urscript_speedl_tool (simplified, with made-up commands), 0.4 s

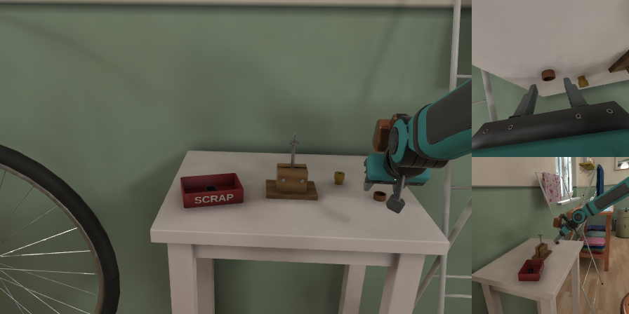R 323 381 769, 6 71 70, -100 0 9, 52. Camera 1214, 0 38 93, 100 -1 0

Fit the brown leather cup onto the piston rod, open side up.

speedl(in_tool([0.013, -0.001, 0.018, 0.00, 0.00, 0.00]), a=5)
rq_move(135)
